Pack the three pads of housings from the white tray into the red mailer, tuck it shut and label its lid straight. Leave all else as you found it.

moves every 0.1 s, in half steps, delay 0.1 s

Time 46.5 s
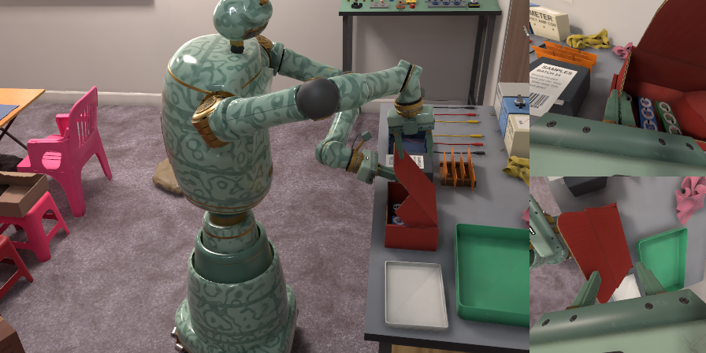C532 R586702590518598497596482477063e521638546 L585736614593533483483498401002e552694688

R471540514500498506503
R472546505501500508500
R478552505501500508500
R487554501500500506500
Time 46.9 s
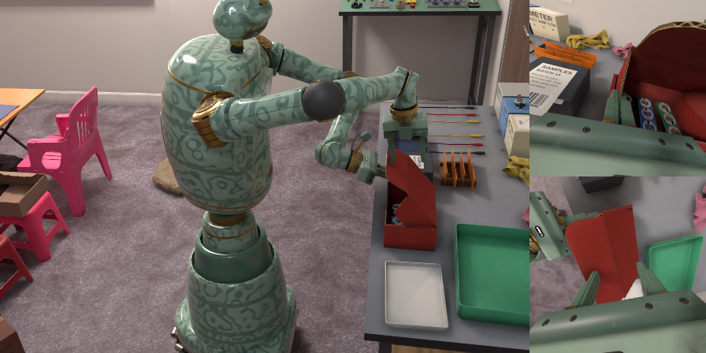C532 R581710593512599497597488480066e523642546 L584736614593532483483498402002e552695688

R497556499502500506505
R509554496
R517552495500500500492e513526510
R527546491498500494500e514526512
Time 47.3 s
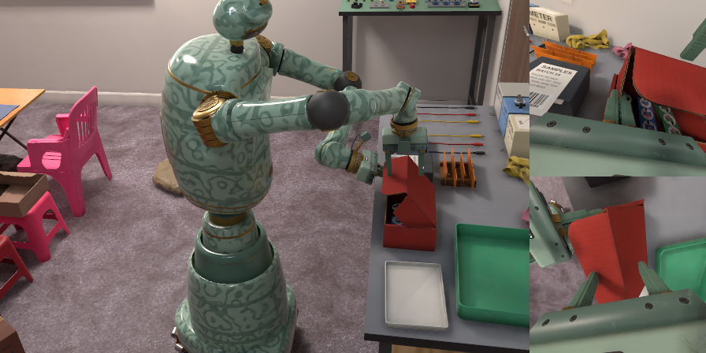C532 R582721593508600499597492479071e525648547 L585736614593532483483498402002e552694688

R531538491497500493500
R520526492498500494500
hold
hold
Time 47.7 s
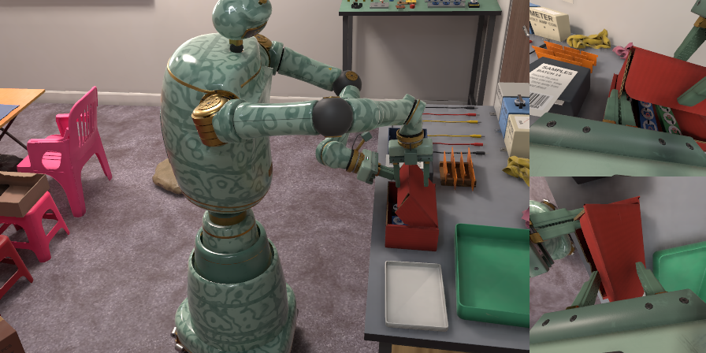C532 R587727592511599498597489480063e527652548 L585736614593533484483498401002e552694688

hold
hold
hold
R498502501500500494488
R496502502498498490485
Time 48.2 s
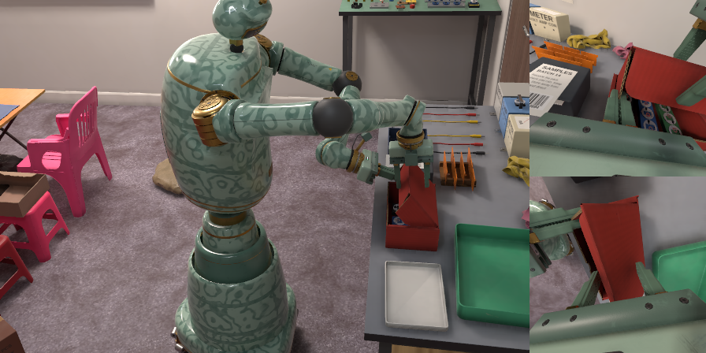C532 R587728592511599497597488480062e527651548 L585736614593533484483499401002e552694688

R498500501497498488500
R500500500498500490497
R502502499498500490500
R502502499499500492500 L498498501497500499513
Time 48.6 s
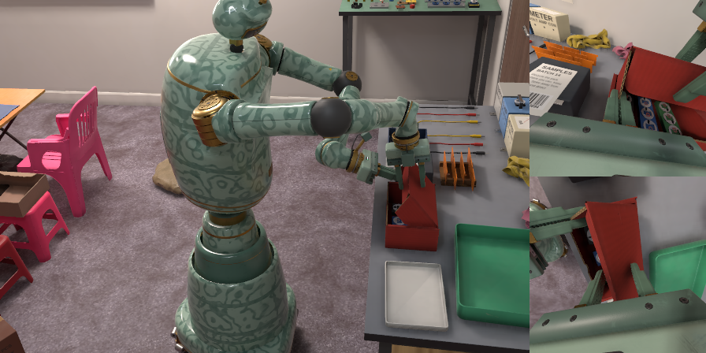C532 R586728592519598496596481481046e526650546 L585736614593533484483499401002e552694688

hold
R500500500499500498500
L500500500
L496498500
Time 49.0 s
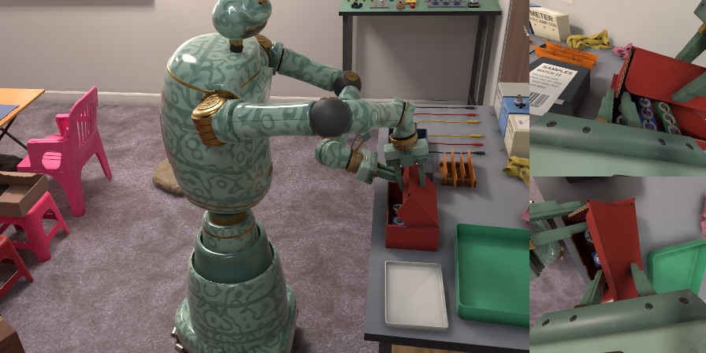C532 R587728592522598496596478481046e525650546 L584736614593532483483497401015e552694688

L477492503e497518508
L460484512e489540522
L466480542503502501500
R500502500499500498500 L485478569504502500503
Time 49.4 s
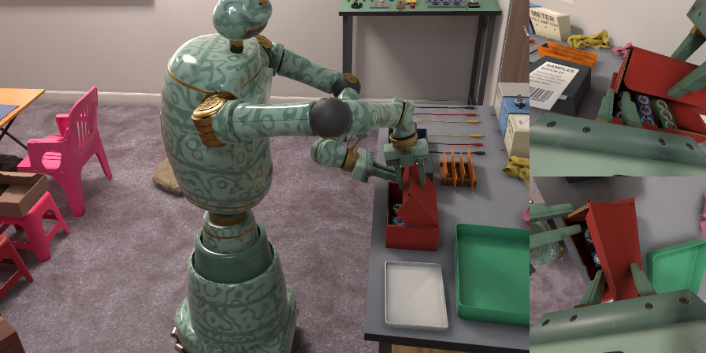C532 R587728592522598496596478481046e525650546 L579734616593533483483497402015e551699693

R498506501499500492500 L500484567514508498500
R494510502497500486500 L505492550525514498500
R492514501495500483500 L505496533532516500500e517452530
R492516501497500482500e496492495 L503498523533516501500e516450517
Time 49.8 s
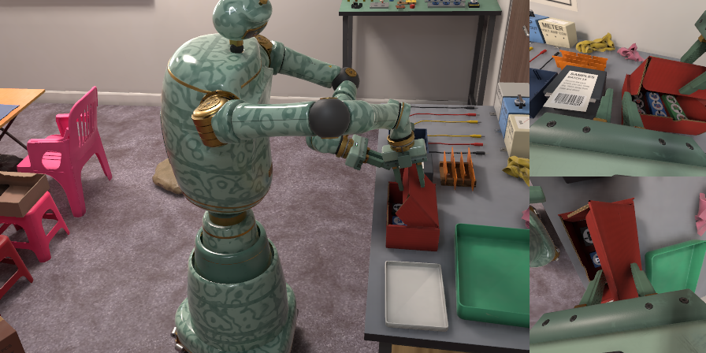C532 R586729592528596494594471481046e525650545 L579731628592535480475510404018e554693704

R491516499497500482500 L501500519533518501500e514452514
R489516500497500482500 L501500517533518501504e512456512
R491516499495500483500 L501498519535518501500e509456511
R490516502495498483500 L501498519535518501504e507458512
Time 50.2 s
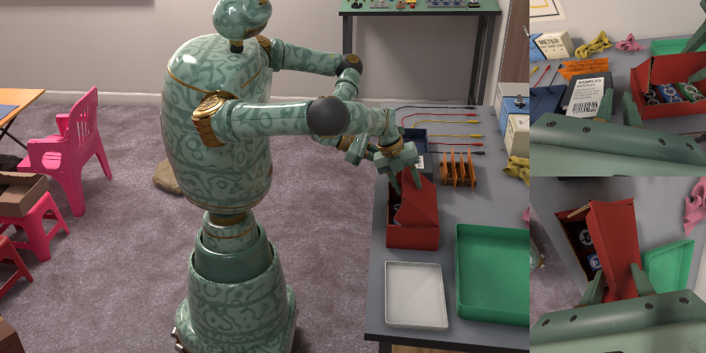C532 R584732593541591492589458481046e524649544 L579731632589541478463532413022e556683707

R486520503 L501498517532518500500e506458510
R484524504 L501500517532518500500e506456508
R486522503501500508500 L501500519533518501500e504454505
R488518503504500516500 L501498519533518501504
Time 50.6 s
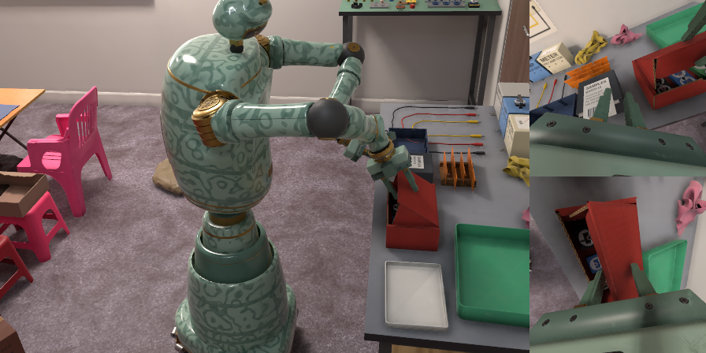C532 R582735593547588490586452483047e524651544 L579731635585546476452552429023e557674709

R492512501504500520500 L501498519533518501500
R494508500504500520500 L499498520533518501500
R494508500 L499500520535518501500
R496506500501500508508 L501500519534518499504
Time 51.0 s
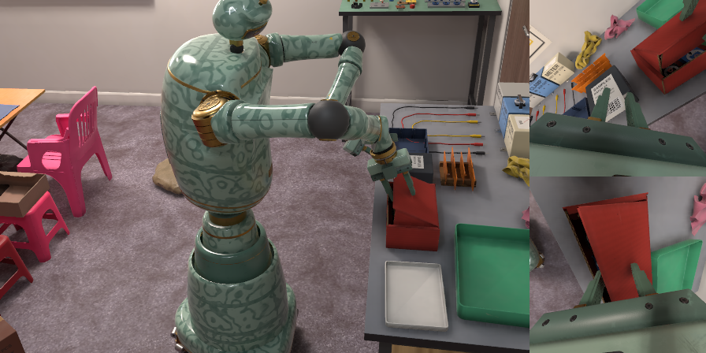C532 R581736593537593493591462482047e524651544 L579731640582553477443566450027e557666711

R492506501503500512500 L501498519532518500500e498460501
R490502502503500518508 L502498521533518501500
R486504502505500522500 L499498520533518501500e497474508
R484504504505500522508 L499498520533518501503e496492517
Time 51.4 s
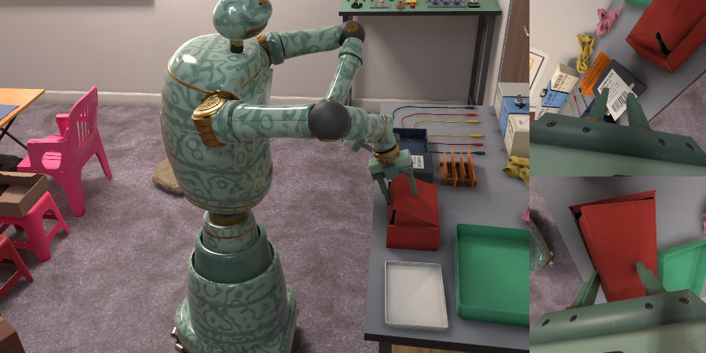C532 R580737594529596494594471481064e525651544 L579731644579558480438575476031e557659711

R484504504505502524500 L499498520532518500500e496490512
R484504504504500524504 L501498519532518500500e497486508
R484510502503500523500 L501498517529516501500e497488508
R487516501505500522500 L500498515524512501500
